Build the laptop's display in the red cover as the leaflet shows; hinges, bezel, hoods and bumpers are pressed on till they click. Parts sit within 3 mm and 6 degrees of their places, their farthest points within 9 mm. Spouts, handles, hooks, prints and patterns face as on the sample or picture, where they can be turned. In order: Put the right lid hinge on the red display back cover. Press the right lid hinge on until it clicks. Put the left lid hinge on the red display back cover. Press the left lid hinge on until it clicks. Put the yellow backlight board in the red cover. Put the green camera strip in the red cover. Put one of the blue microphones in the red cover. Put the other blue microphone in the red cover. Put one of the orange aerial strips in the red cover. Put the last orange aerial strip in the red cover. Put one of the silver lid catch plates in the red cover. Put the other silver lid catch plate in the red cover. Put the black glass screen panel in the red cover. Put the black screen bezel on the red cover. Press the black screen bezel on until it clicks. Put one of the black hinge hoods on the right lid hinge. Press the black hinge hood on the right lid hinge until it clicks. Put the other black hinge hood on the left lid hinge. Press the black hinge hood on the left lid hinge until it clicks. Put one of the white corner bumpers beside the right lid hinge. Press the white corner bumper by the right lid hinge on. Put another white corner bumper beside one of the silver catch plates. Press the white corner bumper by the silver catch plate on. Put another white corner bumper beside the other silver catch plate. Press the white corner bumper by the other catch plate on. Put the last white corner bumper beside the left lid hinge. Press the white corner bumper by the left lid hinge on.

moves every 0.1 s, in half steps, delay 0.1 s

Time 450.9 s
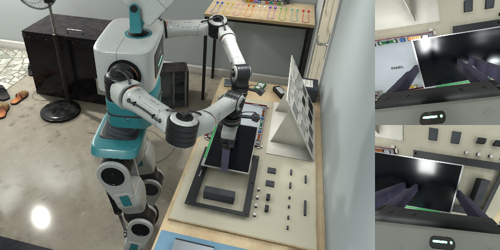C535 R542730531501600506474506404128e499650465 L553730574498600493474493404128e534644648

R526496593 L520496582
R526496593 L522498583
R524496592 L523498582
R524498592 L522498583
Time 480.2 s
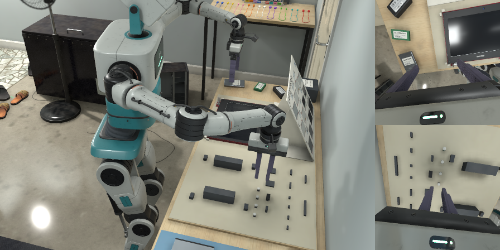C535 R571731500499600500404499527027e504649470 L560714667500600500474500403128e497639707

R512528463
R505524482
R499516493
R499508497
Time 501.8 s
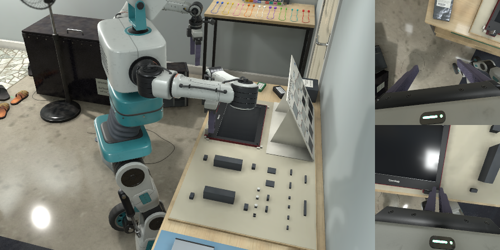C535 R528737580500600499474499403010e546649510 L512714711500600500517500402128e438640720

R500508500
hold
hold
hold
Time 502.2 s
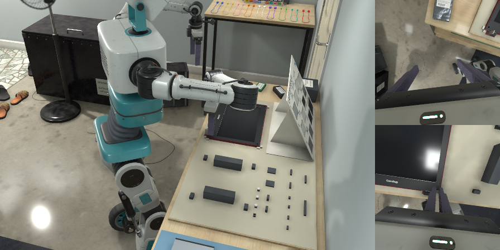C535 R528739580500600500474500403010e546650510 L512714711500600500517500402128e438640720

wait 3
R500508500
R500514500
R500512500
R500508500
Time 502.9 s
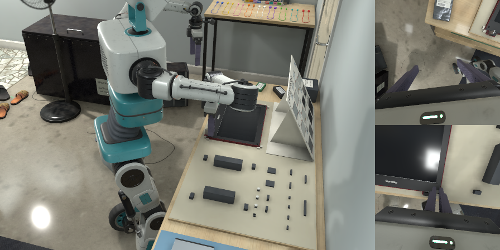C535 R528740580500600500474500403010e546651510 L512714711500600500517500402128e438640720

R498508499
R498508499
hold
hold
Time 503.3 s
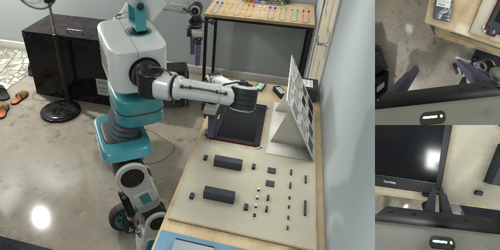C535 R528742580500600500474500403010e546652510 L512714711500600500517500402128e438640720

R500502500500500500504
hold
hold
hold
R500498500
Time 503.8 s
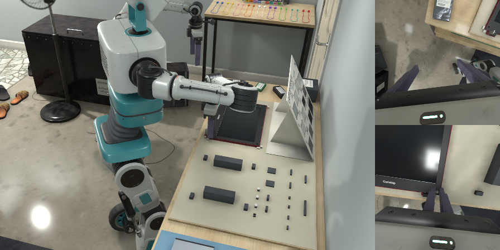C535 R528742580500600500474500403014e546652511 L512714711500600500517500402128e438640720

R500494500
R500490500
R500488500
R500488500
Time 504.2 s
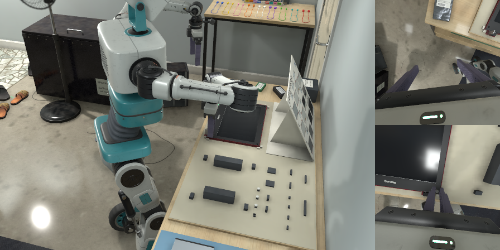C535 R528741580500600500474500403014e546652510 L512714711500600500517500402128e438640720

hold
hold
R500500500500500500486
hold
hold
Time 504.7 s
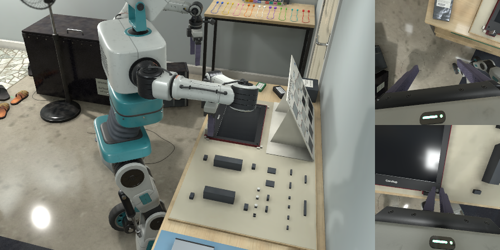C535 R528740580500600500474500403014e546651510 L512714711500600500517500402128e438640720

hold
hold
hold
R500508500
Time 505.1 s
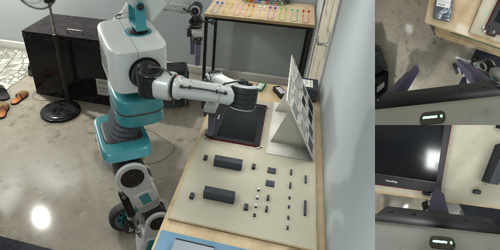C535 R528740580500600500474500403000e546651510 L512714711500600500517500402128e438640720

R500514500
R500518500
R500518500
R502524501
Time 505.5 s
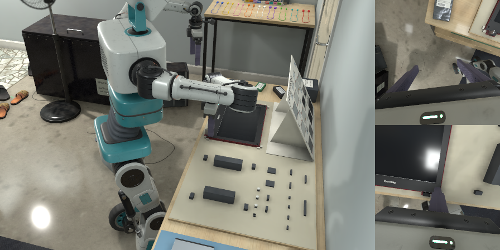C535 R528742580500600500474500403000e546652510 L512714711500600500517500402128e438640720

R502530501
hold
R501530498
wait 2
R502514501
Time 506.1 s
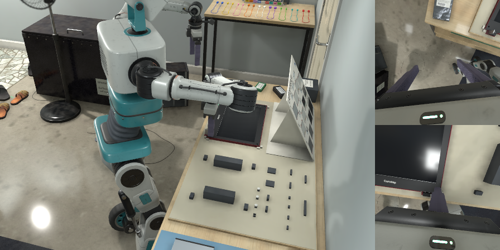C535 R528742580500600500474500403000e546652510 L512714711500600500517500402128e438640720

R501492498
R503460495
R504434484500500500525e491460475
R516448451e479462440
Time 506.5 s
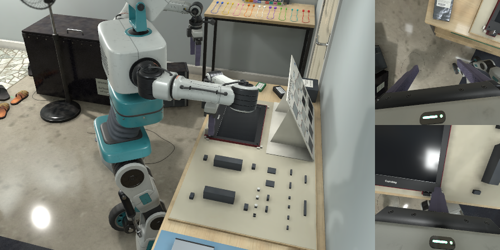C535 R528738579500600500474500403000e546650509 L513714711500600500517500402128e438640720

R528478417
R532496401
R531500400
R531500400
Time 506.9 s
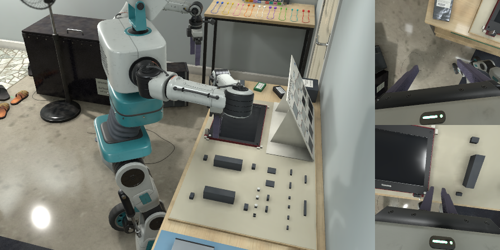C535 R534731564500600500474500403025e538646491 L512714711500600500517500402128e438640720

R531500400
R531500400
R532500401
R532502401
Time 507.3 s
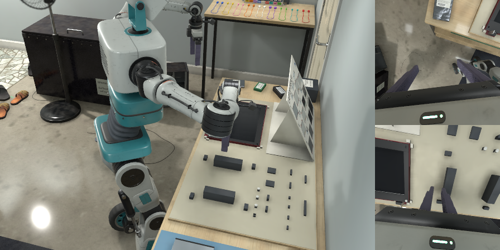C535 R541731542500600501474500403025e521648471 L512714711500600500517500402128e438640720

R533502399
R532500399
R532500401
R532500401
